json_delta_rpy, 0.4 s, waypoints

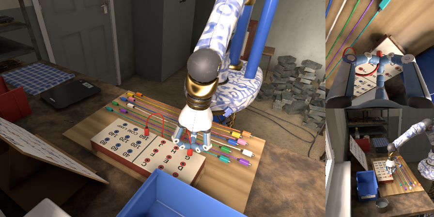R 549 120 83, 1 0 -100, 97 25 1, 1, tips 0 -9 132, 6 3 131, -8 6 133. Base. Camera 968 263 521, -71 -41 -58, -52 85 3

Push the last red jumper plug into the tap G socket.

{"arm": {"position": {"x": -0.2, "y": 0.0, "z": -11.6}, "rotation": {"roll": 0.1, "pitch": 0.3, "yaw": 0.0}, "grip": 0.00, "thumb": {"thumb_x": 0.0, "thumb_y": 7.8, "thumb_z": -4.3}, "index": {"index_x": -6.5, "index_y": -3.8, "index_z": -5.0}, "middle": {"middle_x": 10.1, "middle_y": -7.9, "middle_z": -7.6}}, "base": {"forward": 0.0, "left": -0.1, "turn_left": 0.0}}
